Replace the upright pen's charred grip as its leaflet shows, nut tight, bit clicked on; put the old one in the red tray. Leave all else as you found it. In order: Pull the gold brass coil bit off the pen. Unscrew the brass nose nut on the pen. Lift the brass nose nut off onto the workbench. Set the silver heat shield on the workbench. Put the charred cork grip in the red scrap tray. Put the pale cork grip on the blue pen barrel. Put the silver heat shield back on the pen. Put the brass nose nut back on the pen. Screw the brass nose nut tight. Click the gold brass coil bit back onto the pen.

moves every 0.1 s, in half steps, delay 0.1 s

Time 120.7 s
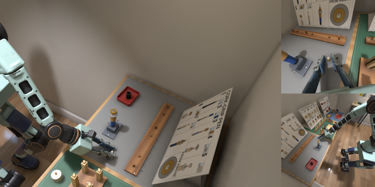C547 R495736379572569510514500401024e402615399

R498502499500500500482
hold
R500500500
hold
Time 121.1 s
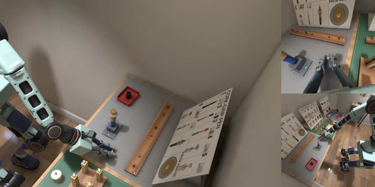C547 R495737379572569510514500401013e403616399

hold
hold
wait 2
R500494500
R500486500
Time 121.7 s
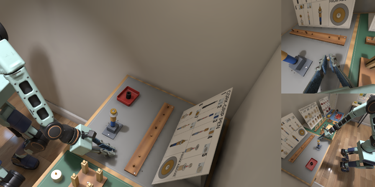C547 R495737379572569510514500401012e402615399

R499468502
R499448502500498500500
R499422504500494500500
R501408508500492500500e452462525
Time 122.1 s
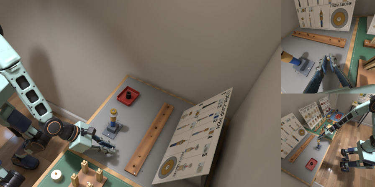C547 R495730379572569511515500401012e398612400

R503400515500490500500e451462532
R503402524500488500500
R503412542500488500500
R506426563500488500500
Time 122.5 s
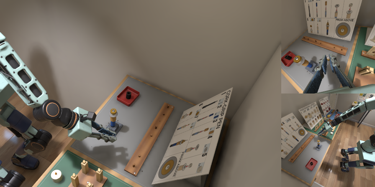C547 R495709382571569515522500402012e388604406

R509448584500488500500
R510470593502488501500
R509488584501490498500
R508498567501494498500
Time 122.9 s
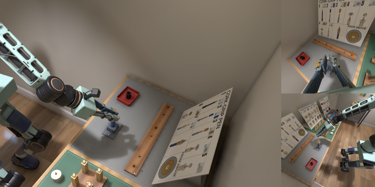C547 R497697401569569522531500405012e381599414

R505502544
R503502521500498500500
R501500508
hold
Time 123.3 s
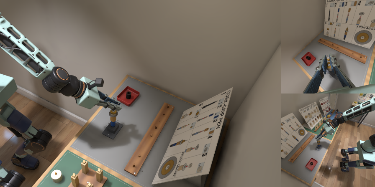C547 R498697409569569524533500406012e381599415

hold
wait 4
R491500498
R484500497
R481500497
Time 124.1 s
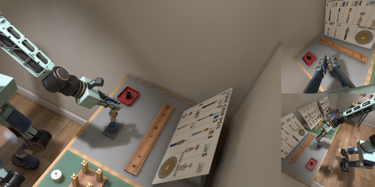C547 R497697409569569524533500406012e380599415

R483502498
R489502498
R493504499
R497508500
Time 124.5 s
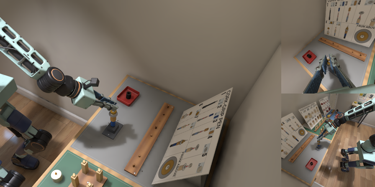C547 R494697409569568524533500406012e378598415

R500508500
R500506500
R498506499
hold
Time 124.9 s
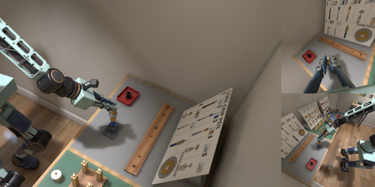C547 R493699409569568524533500406012e378598415

hold
hold
R501510498
R501514498
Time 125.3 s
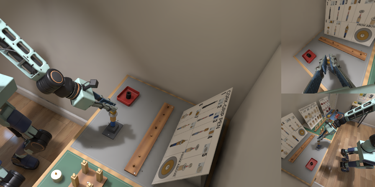C547 R493699409569568524533500406012e378598415

R500518500
R499522502
R500524500
R500524500
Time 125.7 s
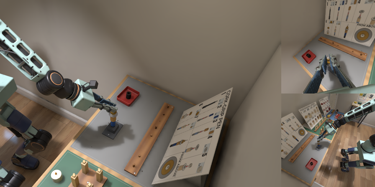C547 R493700409570567524533500406012e379598414

hold
hold
R500512500
R499504502
R500498500
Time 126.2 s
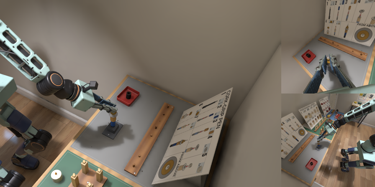C547 R493700408570568524533500406012e379599414

R500494500
R500490500
R500490500
R500494500
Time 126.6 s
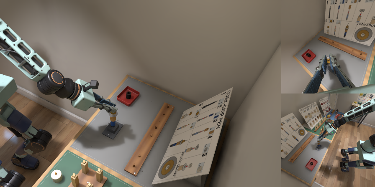C547 R493699409569569524533500406012e378598415

hold
hold
hold
R500504500
R500506500
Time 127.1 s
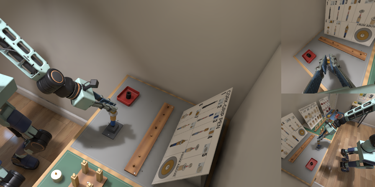C547 R493699409569569524533500406012e378598415

R500508500
R500506500
R500504500
hold
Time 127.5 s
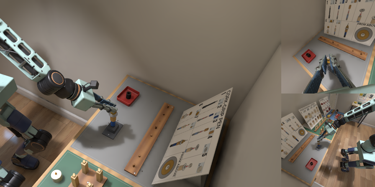C547 R493700409569568524533500406012e379598415

hold
hold
R500502500500500500518
hold
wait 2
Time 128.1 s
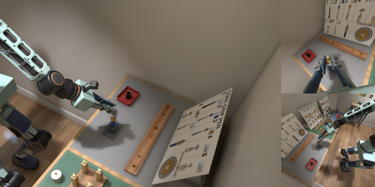C547 R493701409569568524533500406028e379598415

hold
R496496499
R490490497
R478474492
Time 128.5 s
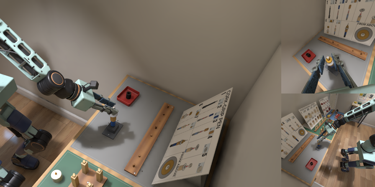C547 R493700409569568524533500406030e379598415

R468458488500498500515
R461438487
R461426487
R468428488
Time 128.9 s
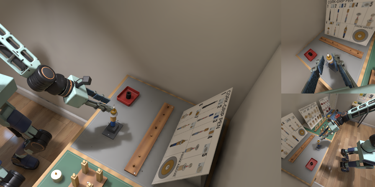C547 R487691406569568525534500406038e370595416

R478438492500500503500
R488460495
R496480499
R500492500
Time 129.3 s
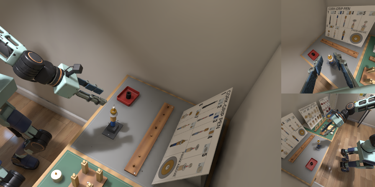C547 R481678404568569524533500406045e360593419

hold
hold
R500500500
hold
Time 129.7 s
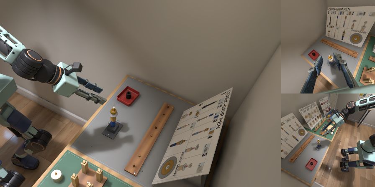C547 R481677404568569525534500406045e360593419

hold
hold
hold
hold
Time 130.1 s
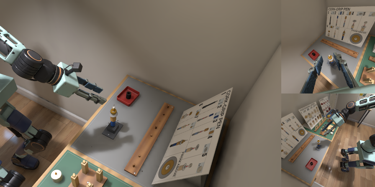C547 R481677404568569525534500406045e360593419

hold
hold
hold
hold
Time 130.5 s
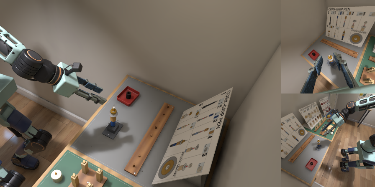C547 R481677404568569525534500406045e360593419

done
